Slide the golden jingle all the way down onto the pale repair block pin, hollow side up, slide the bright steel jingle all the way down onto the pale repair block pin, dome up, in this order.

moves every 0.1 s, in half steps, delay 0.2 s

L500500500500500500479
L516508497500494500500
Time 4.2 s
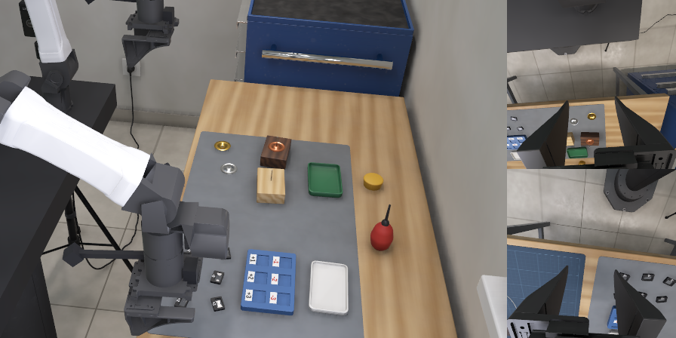C537 R468697409501600500506500600075 L443663562500600501509499600075

L540520493497486499500
L566536490497476497500
L584548486497468497500
L593554482499464496500
L595558482499464498500
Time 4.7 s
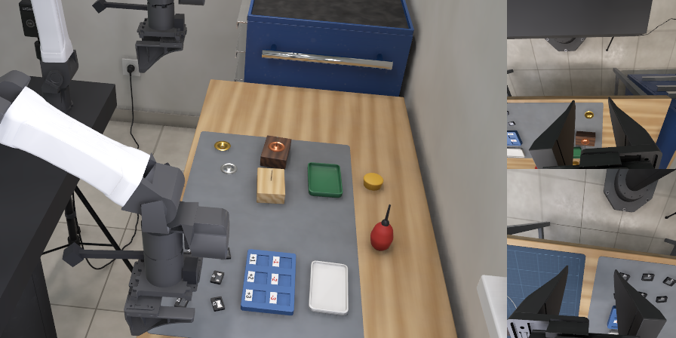C537 R468697409501600500506500600075 L450668560500600500499500600054

L596558484497464499500
L596558484497464499500
L594558484499464498500
L592558485499464498500
L592562485497464499500
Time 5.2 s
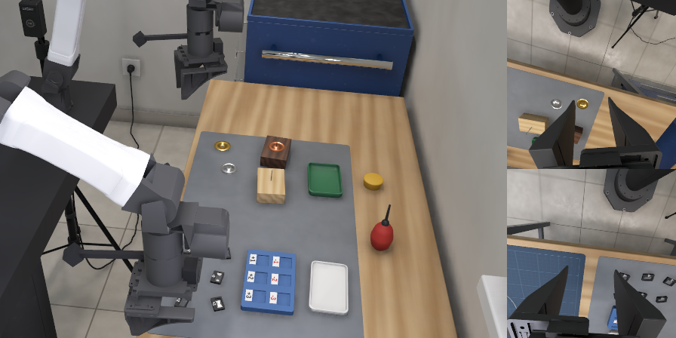C537 R468697409501600500506500600075 L472682556500600500471500596054

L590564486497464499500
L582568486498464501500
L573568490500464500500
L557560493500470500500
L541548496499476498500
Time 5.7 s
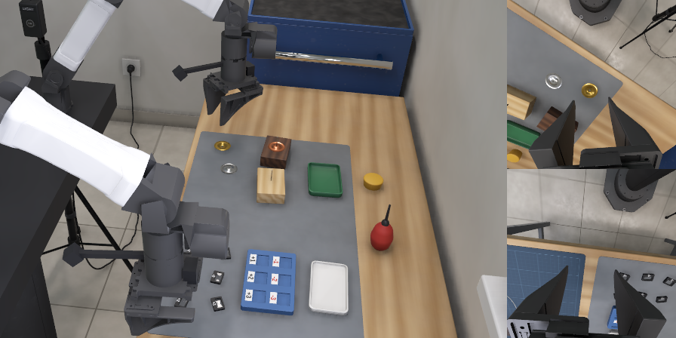C537 R468697409501600500506500600075 L490695552501600499447501585054

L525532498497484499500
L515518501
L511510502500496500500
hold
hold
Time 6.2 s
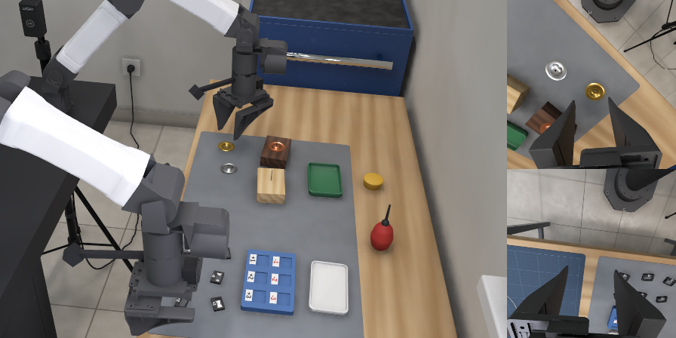C537 R468697409501600500506500600075 L497704551500600499434501575054

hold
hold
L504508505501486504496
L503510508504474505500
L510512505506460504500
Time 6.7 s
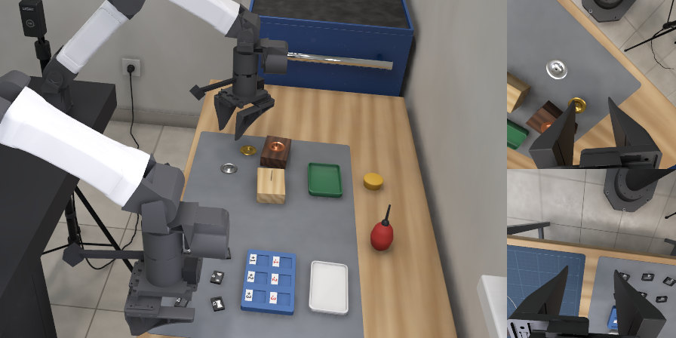C537 R468697409501600500506500600075 L498704551501600499434501575054

L520514504505452502500
L527514503505448502500
L530514502505448502500
L532514495505450502500
L530512490505450502500
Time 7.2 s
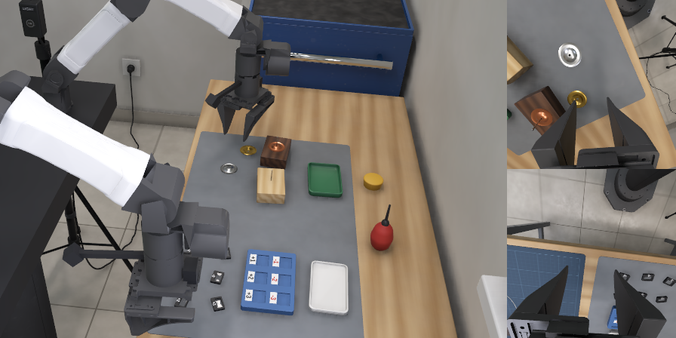C537 R468697409501600500506500600075 L502705550499600502412498548050

L521502495504448501500
L514494497504450499500
L506494498504462499500
L499494498504474501500
L499490496502486499500
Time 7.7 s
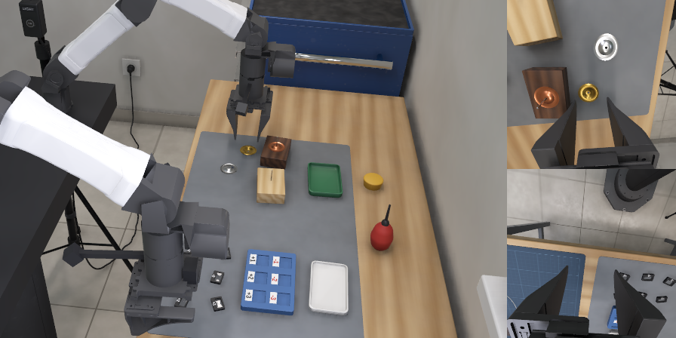C537 R468697409501600500506500600075 L508706549499600503400499508050

hold
hold
L500518494500498500500
L503544490498498501500
L503552490
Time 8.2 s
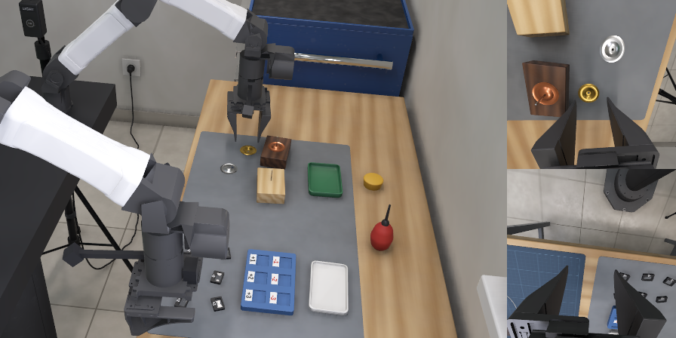C537 R468697409501600500506500600075 L508707549498600504400498499050

L499548492497500503500
L492542494
L490536495
L491526493
hold
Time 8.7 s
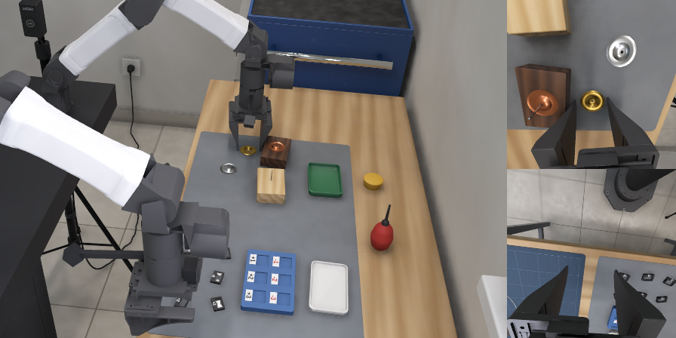C537 R468697409501600500506500600075 L510714548499600503400499499050

L494520496
hold
L494520494499500504496
hold
L494520496499500504496
L494518496499500504496
L494518494499500504496
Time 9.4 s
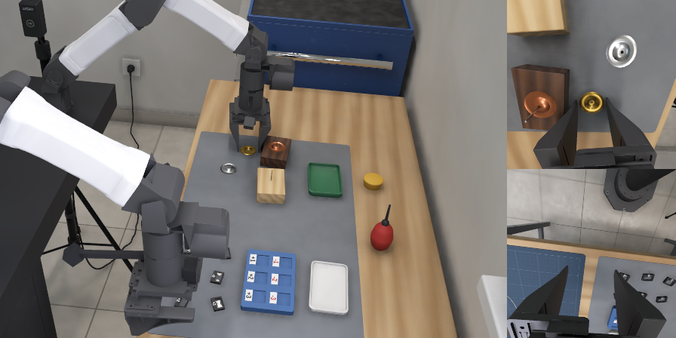C537 R468697409501600500506500600075 L510714548499600503400499499044

L494520494499500504496
L492520496499500504496
hold
L492520494499500504496
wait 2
L497482492498500501500
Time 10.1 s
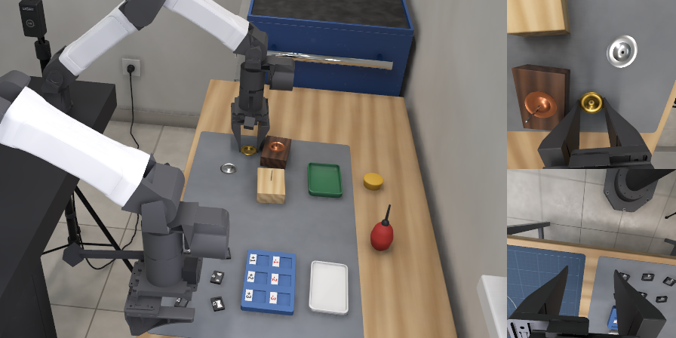C537 R468697409501600500506500600075 L510714548499600503400499499039

L502444489497500497500
L507408485497504491500
L517382477496506482500
L530376453495508474500
L538394427495508472500
L544446407495510474500
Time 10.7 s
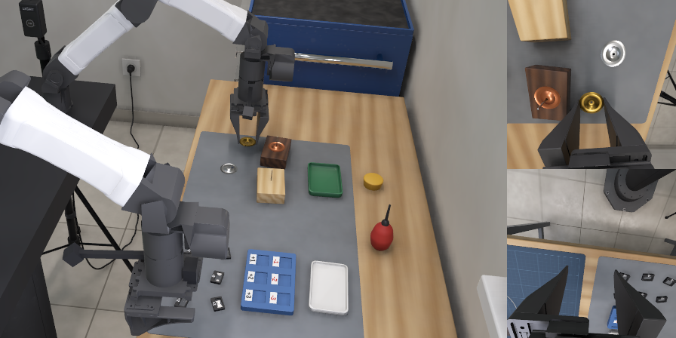C537 R468697409501600500506500600075 L509704547500600502400500500039

L548492399497510478500
L545512404497510480500
L542516414495508480500
L526520434497506486500
L513522457499504492500
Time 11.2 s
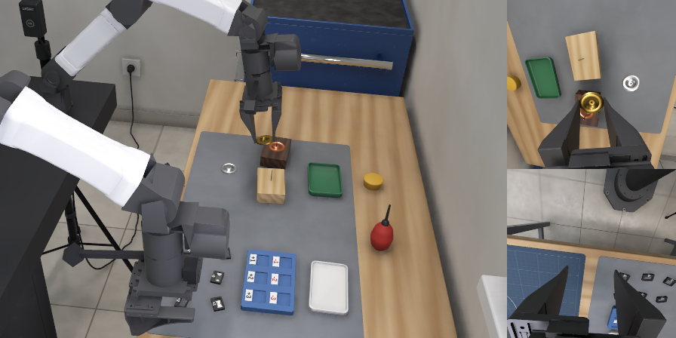C537 R468697409501600500506500600075 L518693529518598499402518508039

L505520477
hold
hold
hold
L495528487499500503500
